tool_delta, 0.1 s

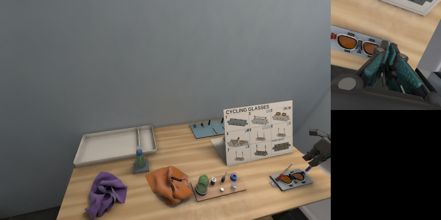R 672 567 388, -2 99 11, 98 0 20, 3. Base. Camera 678, 0 59 81, 100 0 0

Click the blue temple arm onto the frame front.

R501499508500500500497 B500500500
